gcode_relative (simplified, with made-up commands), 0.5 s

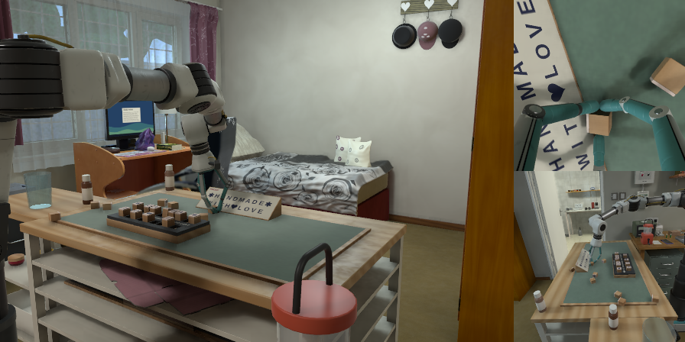R 745 -11 28, 24 -9 -97, -61 76 -22, 26, tips 0 -7 200, 6 3 200, -39 22 200. Base. Camera -362 -863 398, 84 52 -17, 53 -85 0

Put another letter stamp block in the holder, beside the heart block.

G91 G1 X0.0 Y0.0 Z0.0 A0.0 B0.0 C0.0 S22.5
M100 (middle) 3.8 -1.9 0.4
